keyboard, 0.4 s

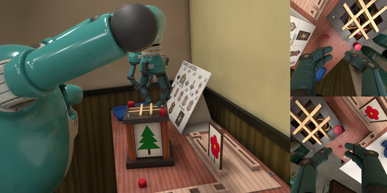R 9 255 841, -1 100 0, 81 1 -59, 31, tips 0 -25 146, 12 23 146, -12 23 146. L -36 249 1046, 0 100 1, -72 0 -69, 30, tips 0 24 146, 12 -23 147, -12 -23 146. Base. Camera 506, -2 27 96, 100 9 0

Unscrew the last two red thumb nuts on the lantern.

R> d19 w30 e20 L> a33 s34 e40
